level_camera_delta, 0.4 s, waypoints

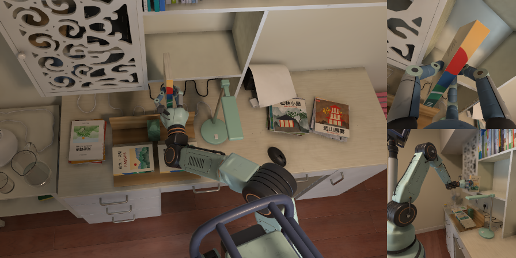R 3 1011 635, -13 2 99, 99 -2 13, 14, tips 0 -24 147, 7 8 143, -7 8 142. Base. Camera 1457, 7 90 43, 100 -8 0

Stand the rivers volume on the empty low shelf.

R491502589501500500497t500535479i498478491m503478491 B500500500
